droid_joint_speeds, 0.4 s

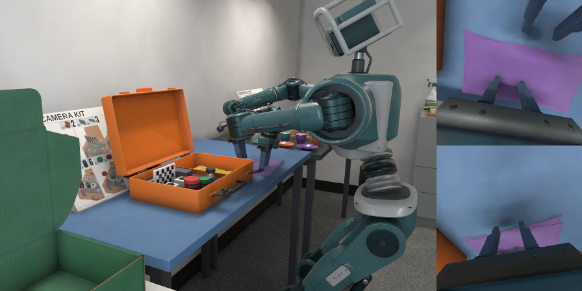R joints 95 29 -108 81 -73 85 47, 479 -156 33, -25 -2 -97, 3 -100 1, 41. L joints 77 -8 -89 86 70 -92 95, 372 -131 19, 12 1 -99, 3 -100 0, 41. Torso joints 336. Base. Camera -136 1273 417, 44 -87 -21, -89 -46 1

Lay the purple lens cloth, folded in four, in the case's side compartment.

[0.00, 0.00, 0.00, 0.00, 0.00, 0.00, -0.02, 0.63, -0.01, 0.00, -0.01, -0.01, -0.01, 0.01, -0.01, 0.63, 0.000, 0.000, 0.000, 0.000]
